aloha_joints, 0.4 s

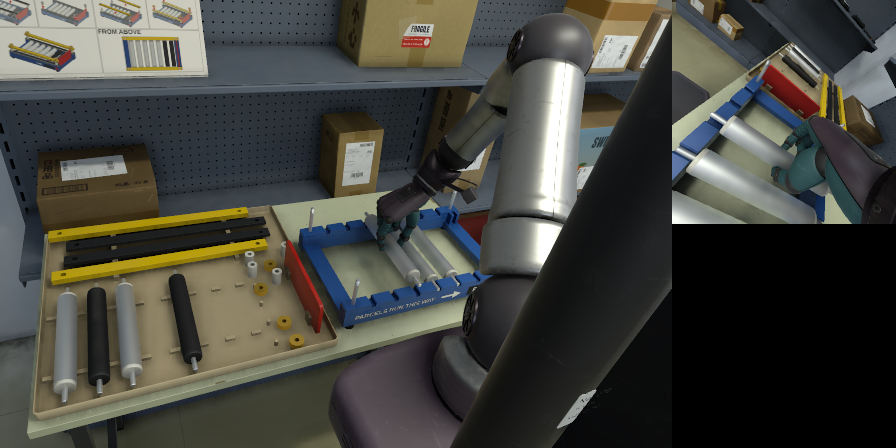R joints 34 54 7 85 29 64 -137, 495 -138 84, 0 0 -100, 0 100 0, 14, tips 15 28 124, 15 68 125, 7 45 62, -10 43 56, -22 42 51. Torso joints 664. Base. Camera -157 358 710, 71 -38 -59, -39 -91 13
[0.593, 0.946, 0.121, 1.479, 0.511, 1.117, -2.397, 0.14, 0.015, 0.028, 0.124, 0.015, 0.068, 0.125, 0.007, 0.045, 0.062, -0.010, 0.043, 0.056, -0.022, 0.042, 0.051, 0.664, 0.000, 0.000, 0.000]

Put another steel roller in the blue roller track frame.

[0.591, 0.960, 0.123, 1.479, 0.510, 1.104, -2.404, 0.00, 0.017, 0.053, 0.115, 0.019, 0.042, 0.116, 0.007, 0.044, 0.063, -0.011, 0.043, 0.056, -0.021, 0.042, 0.050, 0.664, 0.000, 0.000, 0.000]
